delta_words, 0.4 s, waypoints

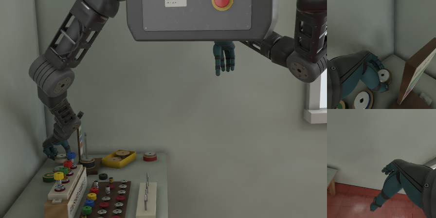R 201 224 1631, 0 100 0, 33 0 94, 96, tips 15 -12 123, 21 106 124, 4 106 125, -13 107 122. L -414 551 1701, 15 91 38, 94 0 -35, 49, tips 15 -13 124, 24 -76 126, 6 -77 125, -10 -40 61. Base. Camera 591, -1 21 98, 100 3 0

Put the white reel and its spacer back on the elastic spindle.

R down 1 L right 10 up 100 tipaway 0 close 14t501488499i499506499m500506499r500499496 B500500500
